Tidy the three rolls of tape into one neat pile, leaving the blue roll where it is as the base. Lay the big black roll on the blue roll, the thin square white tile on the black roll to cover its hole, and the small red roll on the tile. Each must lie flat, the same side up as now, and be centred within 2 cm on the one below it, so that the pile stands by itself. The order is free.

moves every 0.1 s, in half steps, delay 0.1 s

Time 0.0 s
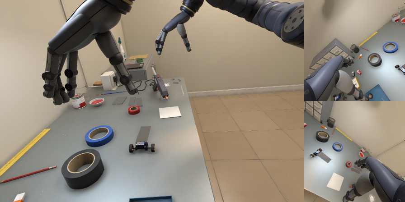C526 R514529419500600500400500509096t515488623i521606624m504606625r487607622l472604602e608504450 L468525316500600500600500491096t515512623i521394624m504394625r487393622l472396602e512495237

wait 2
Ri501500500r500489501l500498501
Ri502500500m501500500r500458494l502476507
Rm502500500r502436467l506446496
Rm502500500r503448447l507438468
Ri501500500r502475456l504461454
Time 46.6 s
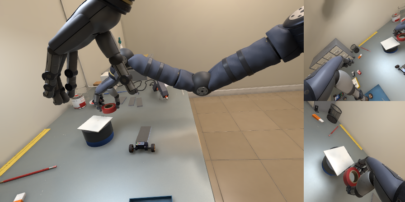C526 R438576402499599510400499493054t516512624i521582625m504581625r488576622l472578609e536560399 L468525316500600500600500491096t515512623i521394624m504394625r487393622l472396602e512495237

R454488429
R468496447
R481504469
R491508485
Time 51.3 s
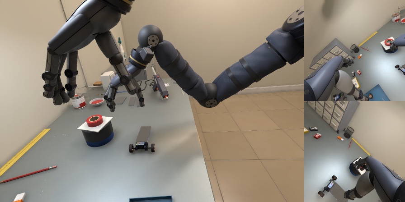C526 R467560370500600500400500492083t515498624i521595625m504595625r488596622l473597606e541570392 L468525316500600500600500491096t515512623i521394624m504394625r487393622l472396602e512495237

done
